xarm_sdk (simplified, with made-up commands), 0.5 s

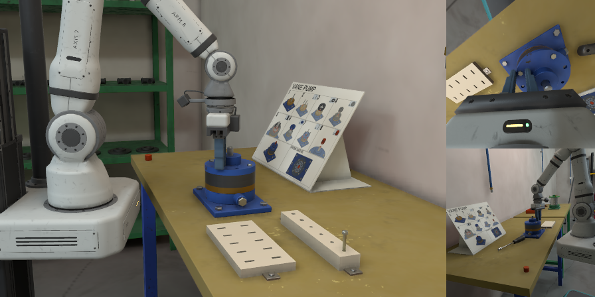R 383 13 112, 0 0 -100, 17 99 0, 19. Base. Camera 352 -1056 368, 3 98 -20, 100 -3 0
arm.set_servo_cartesian([383.5, 13.2, 112.2, 179.8, 0.0, 170.2])
arm.set_gripper_position(149)
base.move(0.0, 0.0, 0.0)

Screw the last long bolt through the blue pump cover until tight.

arm.set_servo_cartesian([393.3, -0.7, 147.2, 180.1, 0.3, 193.5])
base.move(-0.1, 0.0, 0.0)
